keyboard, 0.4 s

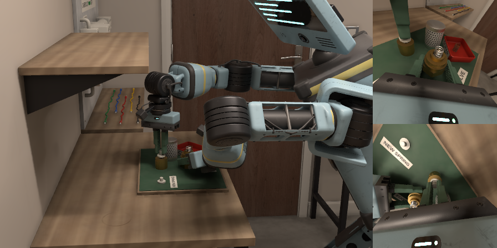R -79 499 1375, 0 100 0, -91 0 41, 11. L 7 539 1388, -54 38 76, 82 0 58, 49. Base. Camera 1423, 0 29 96, 100 0 0

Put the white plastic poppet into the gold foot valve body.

R> d12 r32 w2 q16 x2 L> x10
